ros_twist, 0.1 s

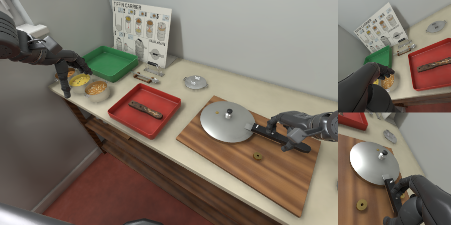R 475 -446 892, 0 -1 -100, 92 38 0, 51, tips 15 13 124, 24 80 126, 6 80 126, -10 40 65, -21 39 59. L 466 192 1051, 0 0 -100, -100 0 0, 96, tips 15 12 123, 21 -106 124, 4 -106 125, -13 -107 122, -28 -104 102. Base. Camera 118 -206 1368, 64 20 -75, 23 -97 -7

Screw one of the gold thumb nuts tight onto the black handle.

right_twist: {linear: {x: -0.074, y: 0.099, z: -0.013}, angular: {x: 0.02, y: -0.01, z: 1.79}}
right_gripper: {position: 0.052}
right_thumb: {thumb_x: 0.000, thumb_y: 0.000, thumb_z: 0.000}
right_index: {index_x: 0.000, index_y: 0.000, index_z: 0.000}
right_middle: {middle_x: 0.000, middle_y: 0.000, middle_z: 0.000}
right_ring: {ring_x: 0.000, ring_y: 0.000, ring_z: 0.000}
right_little: {little_x: 0.000, little_y: 0.000, little_z: 0.000}
left_twist: {linear: {x: 0.000, y: 0.000, z: 0.000}, angular: {x: 0.00, y: 0.00, z: 0.00}}
left_gripper: {position: 0.096}
left_thumb: {thumb_x: 0.000, thumb_y: 0.000, thumb_z: 0.000}
left_index: {index_x: 0.000, index_y: 0.000, index_z: 0.000}
left_middle: {middle_x: 0.000, middle_y: 0.000, middle_z: 0.000}
left_ring: {ring_x: 0.000, ring_y: 0.000, ring_z: 0.000}
left_little: {little_x: 0.000, little_y: 0.000, little_z: 0.000}
cmd_vel: {linear: {x: 0.000, y: 0.000}, angular: {z: 0.00}}
